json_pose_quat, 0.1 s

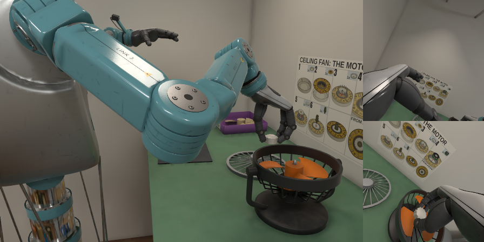R 487 -388 194, 0 1 -100, 86 -51 -1, 24, tips 15 26 124, 24 66 125, 6 66 125. L 460 97 431, 10 -96 -26, -98 -5 -19, 96, tips 15 12 123, 21 -106 124, 4 -106 125. Base. Camera -36 -783 431, 52 80 -30, 83 -55 -2
{"right": {"position": [0.487, -0.388, 0.194], "rotation": [0.003, -0.868, -0.496, 0.000], "gripper": 0.024, "thumb": [0.015, 0.026, 0.124], "index": [0.024, 0.066, 0.125], "middle": [0.006, 0.066, 0.125]}, "left": {"position": [0.460, 0.097, 0.431], "rotation": [0.360, 0.533, -0.589, 0.489], "gripper": 0.096, "thumb": [0.015, 0.012, 0.123], "index": [0.021, -0.106, 0.124], "middle": [0.004, -0.106, 0.125]}, "base": [0.000, 0.000, 0.000]}

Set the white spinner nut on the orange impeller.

{"right": {"position": [0.503, -0.427, 0.190], "rotation": [-0.002, -0.896, -0.444, -0.002], "gripper": 0.009, "thumb": [0.016, 0.041, 0.120], "index": [0.022, 0.060, 0.123], "middle": [0.006, 0.059, 0.123]}}
